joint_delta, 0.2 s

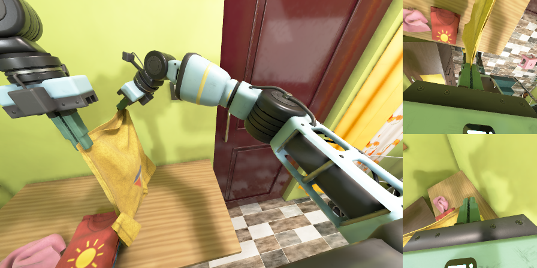R joints 108 1 -79 56 104 -53 -13, 580 154 466, 32 74 -59, 92 -39 1, 3. L joints 123 40 -81 101 123 -107 69, 361 172 469, -9 -10 -99, 0 -99 10, 3. Torso joints 520. Base. Head -12 33. Camera 94 -20 634, 82 -17 -55, -21 -98 0

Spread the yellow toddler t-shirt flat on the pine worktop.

R496489494498489520512497 L523523468517505518482497 B500500500
